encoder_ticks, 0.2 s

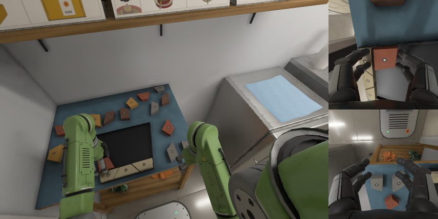R joints -2 -66 71 108 117 152 29, 273 -190 66, 0 0 -100, 0 100 0, 60, tips 18 -38 146, 18 38 147, -18 38 147, -18 -38 147. L joints -2 -38 92 49 117 151 -61, 387 187 38, -21 0 -98, 98 0 -21, 62, tips 18 39 146, 18 -38 146, -18 -39 146, -18 39 146. Torso joints 772. Base. Camera 103 -21 712, 59 -17 -79, -28 -96 0
2023,1300,2861,3282,3377,3774,2378,60,18,-38,146,18,38,147,-18,38,147,-18,-38,147,2027,1610,3094,2601,3384,3766,1357,62,18,39,146,18,-38,146,-18,-39,146,-18,39,146,772,0,0,2048

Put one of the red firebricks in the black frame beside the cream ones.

2023,1301,2862,3279,3377,3774,2378,60,18,-38,146,18,37,147,-18,37,147,-18,-37,147,2027,1590,3101,2613,3383,3769,1355,62,18,38,146,18,-38,146,-18,-39,146,-18,39,146,772,0,0,2048
